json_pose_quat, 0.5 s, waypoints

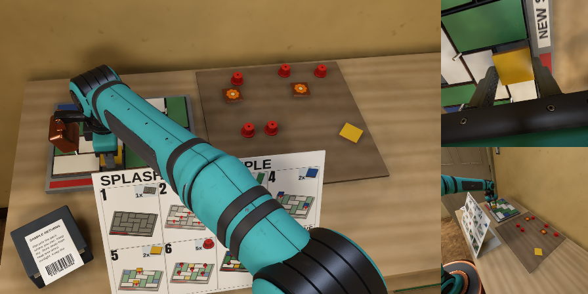R 720 245 61, 7 2 -100, -98 18 -7, 49. Base. Camera 111 231 884, 54 -24 -81, -32 -95 6
{"arm": {"position": [0.720, 0.245, 0.061], "rotation": [0.034, -0.641, 0.766, -0.014], "gripper": 0.049}, "base": [0.000, 0.000, 0.000]}

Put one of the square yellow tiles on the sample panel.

{"arm": {"position": [0.720, 0.245, 0.039], "gripper": 0.040}}
